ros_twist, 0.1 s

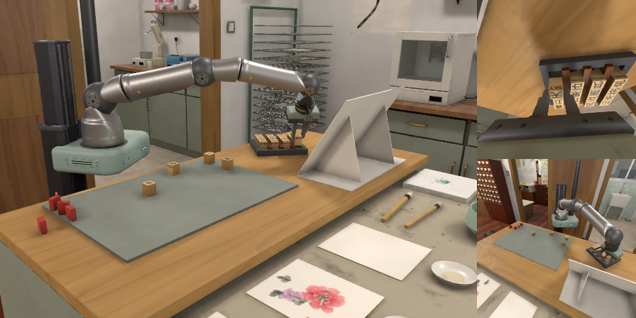R 719 225 71, -15 42 -90, -94 -35 0, 27. Base. Camera 835 -1341 468, -21 93 -30, 98 22 1

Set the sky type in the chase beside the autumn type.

twist: {linear: {x: -0.003, y: 0.005, z: -0.026}, angular: {x: 0.00, y: 0.00, z: 0.00}}
gripper: {position: 0.000}
cmd_vel: {linear: {x: 0.000, y: 0.000}, angular: {z: 0.00}}
